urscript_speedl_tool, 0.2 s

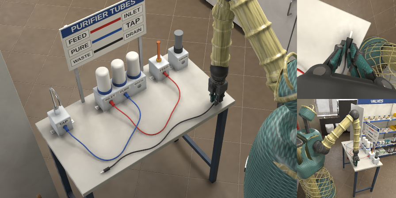R 278 1669 1388, 4 100 5, 62 2 -79, 15. Camera 1707, -3 77 64, 100 3 0

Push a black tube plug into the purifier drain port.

speedl(in_tool([0.007, -0.028, -0.065, 0.25, 0.07, -0.55]), a=5)
rq_move(255)
